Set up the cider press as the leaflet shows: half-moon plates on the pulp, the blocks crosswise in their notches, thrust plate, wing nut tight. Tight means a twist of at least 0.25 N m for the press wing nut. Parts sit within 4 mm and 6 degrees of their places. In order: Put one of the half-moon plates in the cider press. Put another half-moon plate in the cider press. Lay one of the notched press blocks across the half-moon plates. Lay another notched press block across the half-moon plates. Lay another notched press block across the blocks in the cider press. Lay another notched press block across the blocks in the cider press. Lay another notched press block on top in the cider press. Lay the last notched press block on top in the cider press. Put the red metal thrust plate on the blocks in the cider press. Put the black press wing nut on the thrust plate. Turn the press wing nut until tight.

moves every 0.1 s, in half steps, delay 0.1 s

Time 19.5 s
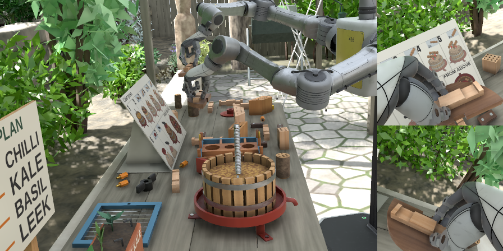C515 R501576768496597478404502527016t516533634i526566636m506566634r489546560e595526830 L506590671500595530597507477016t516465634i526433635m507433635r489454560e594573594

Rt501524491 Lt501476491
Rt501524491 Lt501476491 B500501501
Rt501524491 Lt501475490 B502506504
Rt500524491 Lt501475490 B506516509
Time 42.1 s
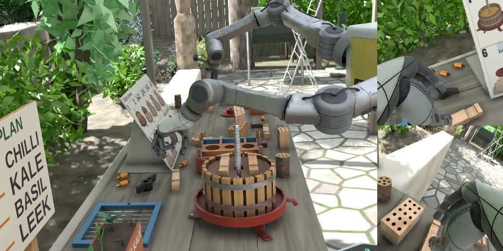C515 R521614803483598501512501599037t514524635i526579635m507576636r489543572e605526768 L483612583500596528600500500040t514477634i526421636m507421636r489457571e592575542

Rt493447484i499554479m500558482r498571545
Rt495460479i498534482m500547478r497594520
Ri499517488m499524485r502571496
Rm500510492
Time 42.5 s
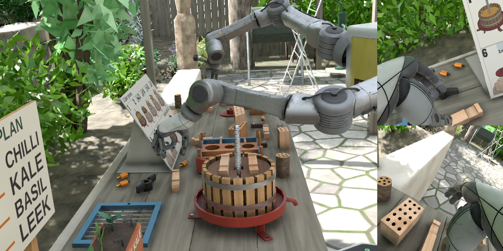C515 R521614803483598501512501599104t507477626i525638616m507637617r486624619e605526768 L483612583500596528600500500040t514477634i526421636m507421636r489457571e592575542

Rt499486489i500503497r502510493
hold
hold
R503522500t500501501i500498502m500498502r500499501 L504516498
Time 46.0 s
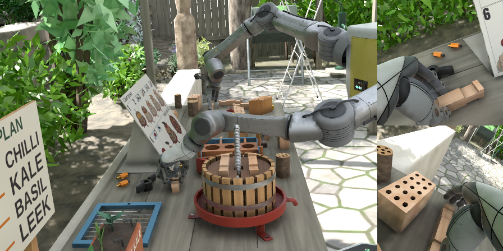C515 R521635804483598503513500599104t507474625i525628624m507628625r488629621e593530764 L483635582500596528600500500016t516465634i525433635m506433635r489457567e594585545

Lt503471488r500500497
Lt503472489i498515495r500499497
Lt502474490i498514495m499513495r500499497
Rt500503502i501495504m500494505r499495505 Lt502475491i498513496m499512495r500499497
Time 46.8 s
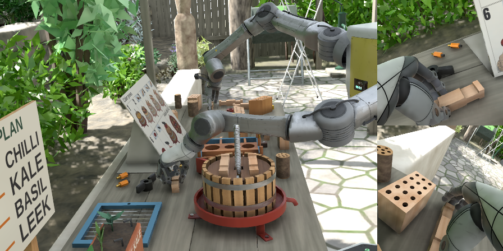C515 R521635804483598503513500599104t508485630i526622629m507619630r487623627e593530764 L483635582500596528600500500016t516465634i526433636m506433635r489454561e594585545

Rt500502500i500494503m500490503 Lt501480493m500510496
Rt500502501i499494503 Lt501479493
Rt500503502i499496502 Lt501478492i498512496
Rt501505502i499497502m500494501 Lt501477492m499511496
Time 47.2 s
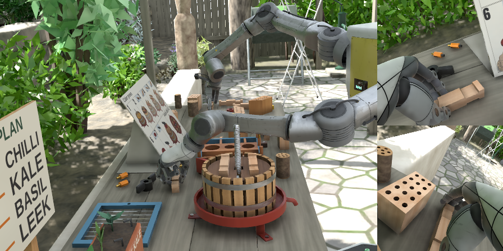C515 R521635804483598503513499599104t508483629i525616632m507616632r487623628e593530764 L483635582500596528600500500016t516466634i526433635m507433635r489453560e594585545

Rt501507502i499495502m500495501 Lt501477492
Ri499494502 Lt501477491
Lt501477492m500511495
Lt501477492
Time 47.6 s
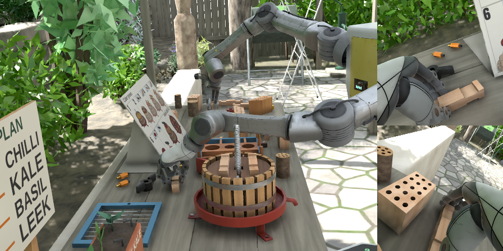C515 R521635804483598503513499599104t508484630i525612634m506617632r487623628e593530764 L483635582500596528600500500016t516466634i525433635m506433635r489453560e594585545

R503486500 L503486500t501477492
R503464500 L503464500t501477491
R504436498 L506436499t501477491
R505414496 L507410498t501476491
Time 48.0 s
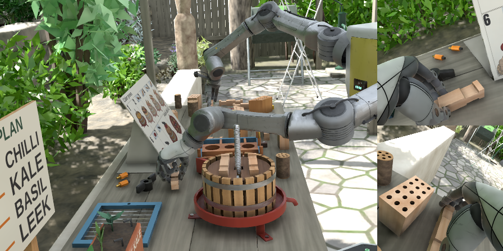C515 R521629804483598503513499599104t508484630i525611635m506617632r487623628e597529765 L482628582500596527600500500016t516466634i525433635m507433635r489453560e594583544

R502408484500496500500 L514392488500494500500t501475491i498513496
R498412466500488500500 L524382475500484500500t501474491m499512495
R493428435500478500500 L536388455500474500500t501474490i498514495e513462442
R490448403500470500500 L548394439500464500500t501474491
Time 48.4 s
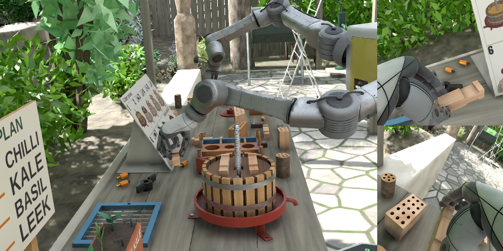C515 R520614800483598502508499600104t508484630i525611635m506617632r487623628e605526768 L485609579497596527600501508016t516466634i525433636m506433635r489453560e595577538

R488466379500462500500 L558402426501456498500t501475491i498513495
R488478369500460500500e508504503 L561408421501452498500t501475491i498513496m500511495
R491484366500458500500 L563410420501452498500t501476491i498512496
R492486364497458500500 L564408421500452497500t501476491
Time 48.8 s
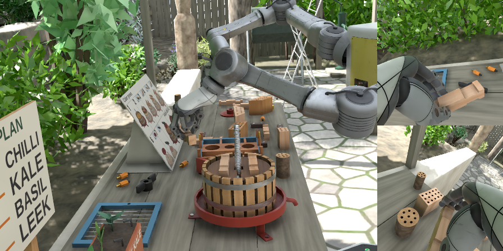C515 R517607772482598498478498598104t508484630i525611635m506617632r487623628e610525769 L498587562487596525591501542016t516466634i525433635m507433635r489453560e602571521

R499488364498458499500 L565410419500450497500t500476492
R502486364498458499500 L565412416500450497500t500477492e519456464
R505486364498460499500 L567422413498448499500t500477492e521458466
R506486365497460500500 L572436407498442499500t500477492m499510496e522464467
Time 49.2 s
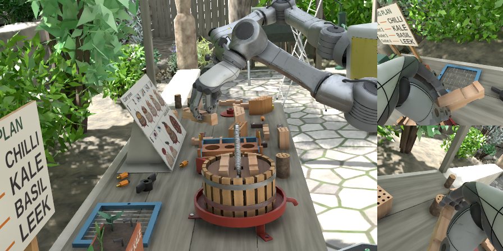C515 R517605744484599493451498587104t508484630i525611635m506617632r487623628e607525768 L510570545479596519571501571016t516466634i525433635m507433635r489453560e607563512

R509488364499460502500 L577458403500440497500t500477492e538452453
R512488364500460500500 L577480400500438497500t500477492e550432443
R515486364498460499500 L572500407500442497500t500477492e557428440
R518486366498462499500 L563520420501452498500t500477492e554444455
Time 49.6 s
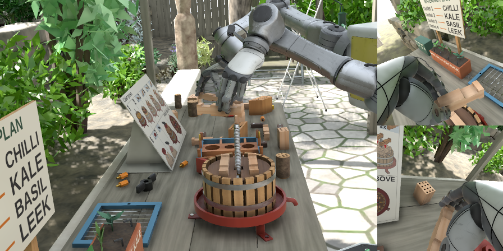C515 R518603719486598490431498572104t508484630i525611635m506617632r487623628e601524766 L523564528474596511540501592016t516466634i525433635m506433635r489453560e614556504

R519488367497462500500e441500468 L548542439501462498500t500477492e542466467
R522488367499462502500e432488461 L534560455500472497500t500477492e534478478
R522484367500462500500 L520576473500482497500t500477492e526480482
R527490368498464499500 L512594487501490498500t500477492e516500489
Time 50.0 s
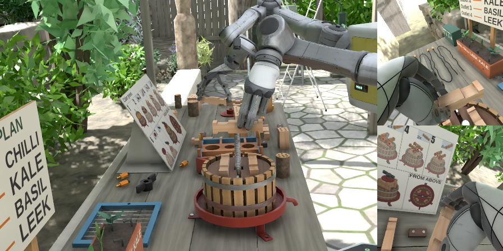C515 R522600689490598486412497548104t508484630i525611635m506617632r487623628e586523758 L532577516472596504515500599016t516466634i525433635m506433635r489453560e625546495

R527486368498464499500 L502584501t499477492e501518498
R531486368497464500500e423486430 L495566514500498500500t499477492
R534486368499464502500e423484423 L495542516t499477492
R535488369500464500500e423484415 L498516509t499477492
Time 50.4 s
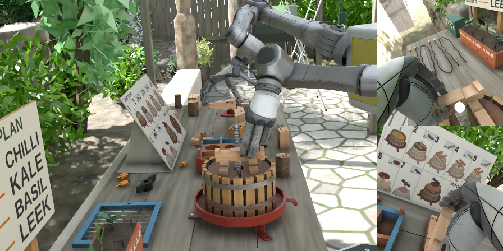C515 R528598661493598484403497525104t508484630i525611635m506617632r487623628e571520744 L531591517473596503513500599016t516466634i525433635m506433635r489453560e624550495

R537488370500464500500e428490409 Lt499477492i499512496
R538486369498466499500e433490405 Lt499477492
R540488370497466500500e440492400 Lt499477492
R541488371497466500500e447494393 Lt499477492
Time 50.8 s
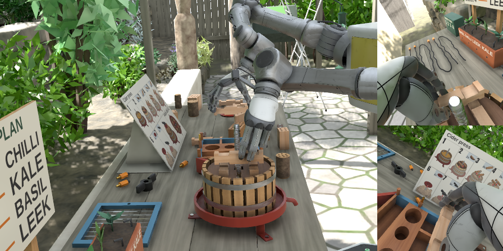C515 R535596634498599483400498500104t508484630i525611635m506617632r487623628e557517725 L531592517473596503513500599016t516466634i526433635m506433635r489453560e624550495

R543488372499466502500 Lt499477492
R546488372500466500500 Lt499478492i498511496m500510496
R546486375498468499500 Lt499478492
R544488381497470500500e475498396 Lt498478492
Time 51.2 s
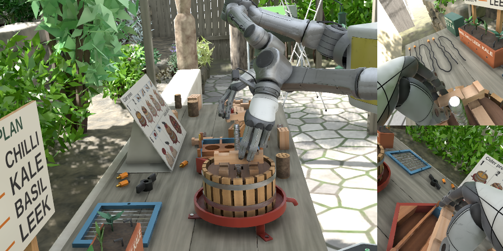C515 R544594608502599483403498477104t508484630i525611635m506617632r487623628e548516702 L531592517473596503513500599016t516466634i526433635m507433635r489453560e624550495

R539490397497474500500e484498411 Lt499477492
R531492421497480500500 Lt499477491
R519494452497486500500 Lt499476491i498512496
R507494480 Lt499477491
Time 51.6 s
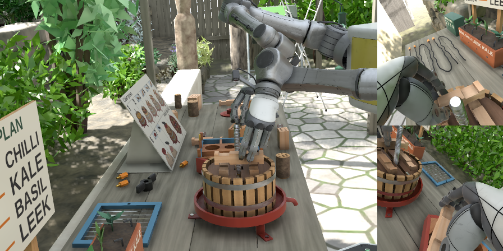C515 R550593591504599483407498463104t508484630i525611635m506617632r487623628e546516689 L531592517472596503513500599016t516466634i526433635m507433635r489453560e624550495

Lt499475491m499511495
Lt499475491
Lt499474491i497513496m500512495
L502498501t499474491
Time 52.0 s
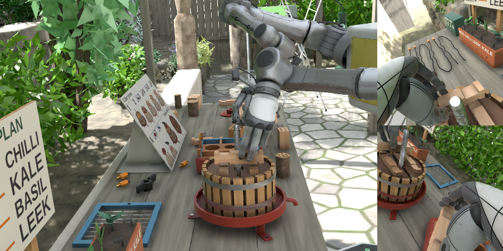C515 R551592590504598483408497462104t508484630i525611635m506617632r487623628e546516687 L531592517472596503513500599016t516466634i526433635m506433635r489453560e624550495

Lt499475491
R500500503 L500498503t499475491m499511495
R501500506 Lt498477492i498512496
Lt498478492m499510496
Lt498478492i498511496
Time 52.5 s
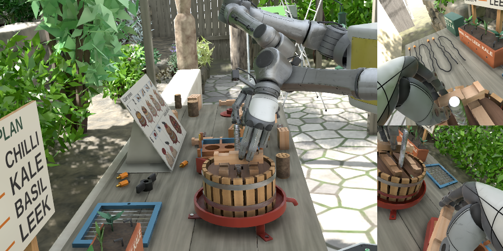C515 R550593590504598483408497462104t508484630i525611635m506617632r487623628e546516688 L531592517473596503513500599016t516466634i526433636m507433635r489453560e624550495

Lt498478493
L503500502t498479493
L502506507499496502500t498478493
L502514511498494503500t498478492
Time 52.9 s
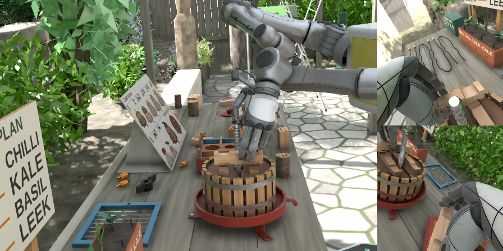C515 R550593591504598483408497462104t508484630i525611635m506617632r487623628e546516688 L531592518472596503512500599016t516466634i525434635m507433635r489453560e624551495

L500518510t498478492
L501516506t498478492
L502512501t498477492
L502510501t498477492
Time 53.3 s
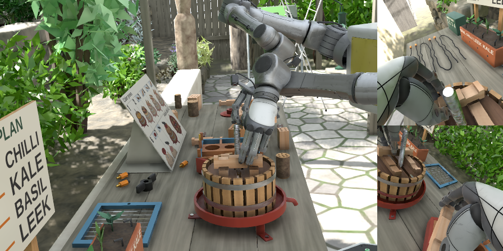C515 R550593591504598483408497462104t508484630i525611635m506617632r487623628e546516688 L530596519471596502510501599016t516466634i525433635m507433635r489453560e623553496

R502498501 L502508501t498477492i499512496
L502506501t498477492
Lt498477492
Lt498477492i498511496
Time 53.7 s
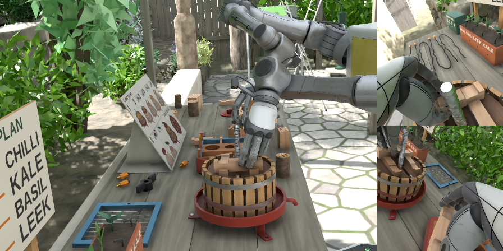C515 R550593591504598483408497462104t508484630i525611635m506617632r487623628e546516688 L530597519471596502510501599016t516466634i527434635m507433635r489453560e623554496

Lt498477492
Lt498478492
Lt498483494i498508497m499507497
Lt499494498i499503499m500502499
L502500501t500499500i500499500m500499500
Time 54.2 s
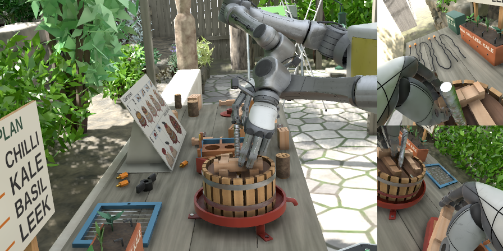C515 R550593591504598483408497462104t508484630i525611635m506617632r487623628e546516688 L530597519471596502510501599017t516467634i526434635m507433634r489453560e623554496

L502498501t500500501
L502496501t500500499i500499500m500499501
Lt500500499i500499500m500498500
L503492500t500502499i500497500m500496500
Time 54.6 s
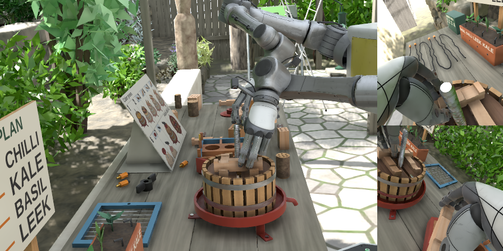C515 R550593591504598483408497462104t508484630i525611635m506617632r487623628e546516688 L530597519471596502510501599020t515469634i526432635m507432635r489453560e623554496

L504478498t499504500i500494500m500493500r500501503
L508460493r500501506
L511450476500506500500m500498500r500501506
L514450458500514500500r500501506
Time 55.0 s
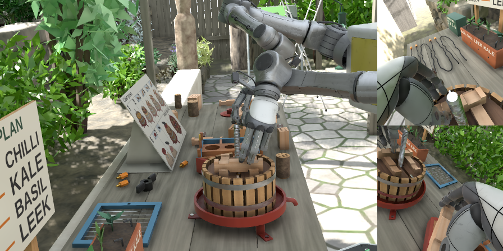C515 R550593591504598482408497462104t508484630i525611635m506617632r487623628e546516688 L531591517471596502511501599030t515473634i526426635m507426635r489455566e625551495

L511458446500524500500i499500500r500502505
L506468442500530500500
L497474433502540501500m500500501r500501502e558480469
L493476420502550501500t500499500
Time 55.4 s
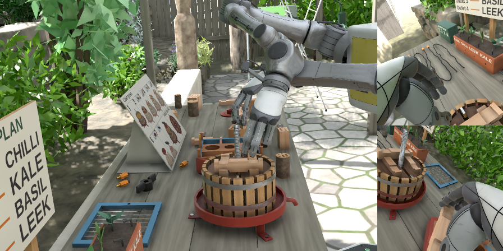C515 R550593590504598482408497462104t508484630i525611635m506617632r487623628e546516688 L532584505473596508532501595030t515473634i525426635m507426635r489457571e635547488

L488474399502564501500
L487472383502576501500
L487470378500580503500
L486470382499576504500
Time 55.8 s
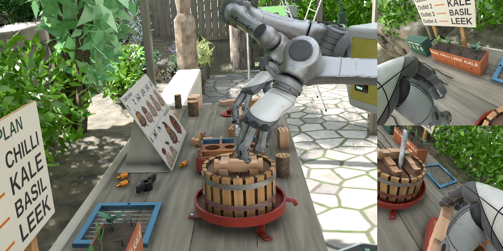C515 R550593590504598483408497462104t508484630i525611635m506617632r487623628e546516688 L529579483482596521574499567029t515472634i525426635m507426636r489457571e647544483

L485474406501562506500
L488480436501544506500
L496488469500524503500
L502494491499508502500
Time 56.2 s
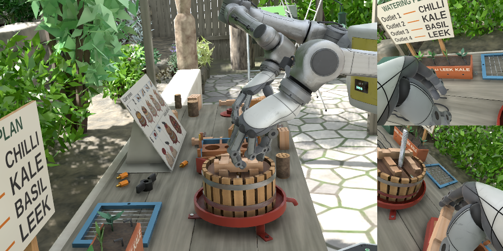C515 R550593590504598483408497462104t508484630i525611635m506617632r487623628e546516688 L527576468488595528592500539029t515472634i525426635m507426636r489457571e642543485

R503498502
hold
hold
L500498503
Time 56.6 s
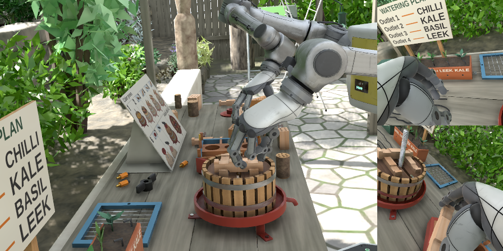C515 R551593590504598483408497462104t508484630i525611635m506617632r487623628e546516688 L527576468488595527592501539029t515472634i525426635m507426636r489457571e642543485

L499496504
hold
hold
L502498504
hold
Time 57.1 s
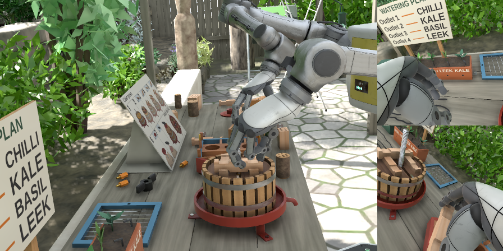C515 R550593590504598483408497462104t508484630i525611635m506617632r487623628e546516688 L527576468488595527592501539029t515472634i525426635m507426636r489457571e642543485

hold
B501502497
B503509487
B506518472
B509528456
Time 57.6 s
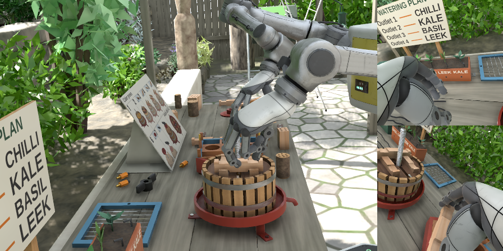C515 R550593592504598482407497464104t508484630i525611635m506617632r487623628e547516688 L523575470488595527593501537029t515472634i525426635m507426636r489457571e640543484

B512535444
B515542434
B517546428
B518549424
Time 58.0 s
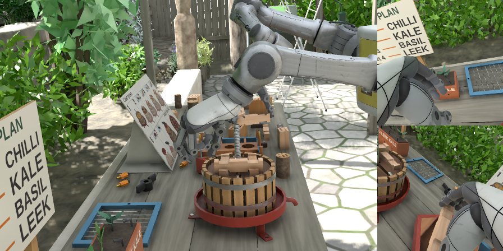C515 R544593598500598482402497482104t508484630i525611635m506617632r487623628e560516694 L495576484494595529598501518029t515472634i525426635m507426636r489457571e610543476

B519549423
B518546426
B516542433
B513536443
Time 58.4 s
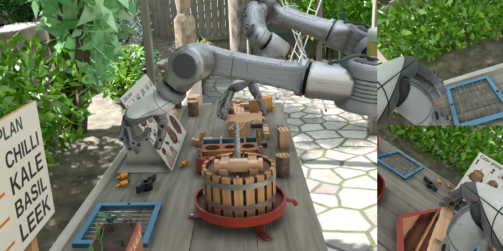C515 R539593606497598482400497503104t508484630i525611635m506617632r487623628e575516697 L467576505500595530600501497029t515472634i525426635m507426636r489457571e579543473

B510528455
B506519470
B503510485
hold
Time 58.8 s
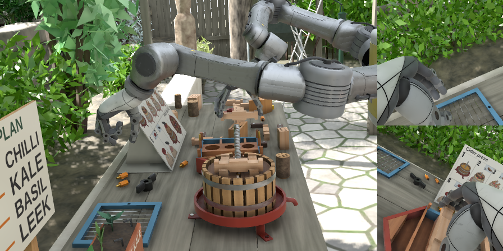C515 R537593611495598483401497512104t508484630i525611635m506617632r487623628e581516698 L456576516503595530599501488029t515472634i525426635m507426636r489457571e566543474

hold
hold
hold
hold
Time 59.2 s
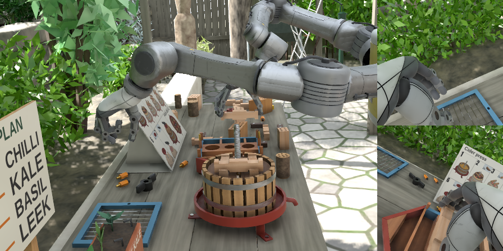C515 R537593611495598483401497513104t508484630i525611635m506617632r487623628e582516698 L456575517503595530599501488029t515472634i525426635m507426636r489457571e564543474

hold
hold
hold
R500496477
R496492449
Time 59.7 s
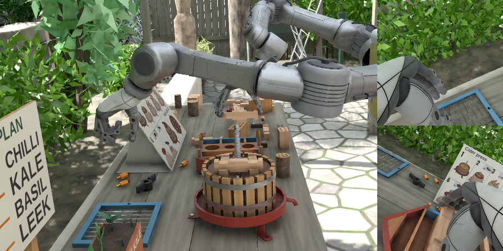C515 R537593611495598483401497513104t508484630i525611635m506617632r487623628e582516698 L456576517503595530599501488029t515472634i525426635m507426636r489457571e564543474

R492488417
R491486396
R489484382
R487482378
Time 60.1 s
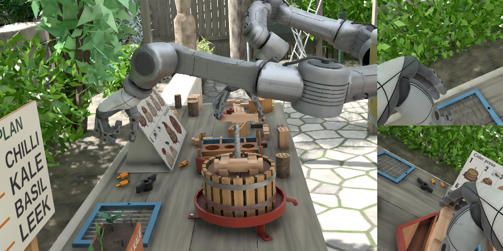C515 R535591593495598483401498513104t508484630i525611635m506617632r487623628e572516678 L456576517503595530599501488029t515472634i525426635m507426636r489457571e564543474

R488484379
R488484379
R489484382
R488486386
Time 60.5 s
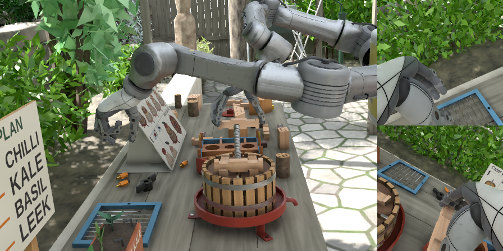C515 R532588567496599483401498513104t508484630i525611635m506617632r487623628e566516653 L456576517503595530599501488029t515472634i525426635m507426636r489457571e564543474

R489492394499500502500
R490498403
R492506417
R493514432
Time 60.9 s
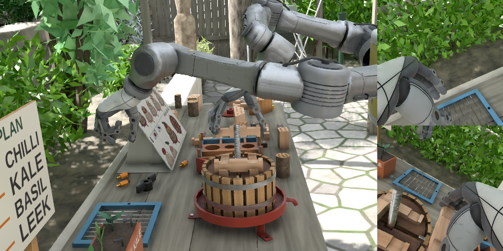C515 R529587545496599484401498513104t508484630i525611635m506617632r487623628e566519633 L456576517503595530599501488029t515472634i525426635m507426636r489457571e564543474

R495524454
R496530472
R498522489
R501508498
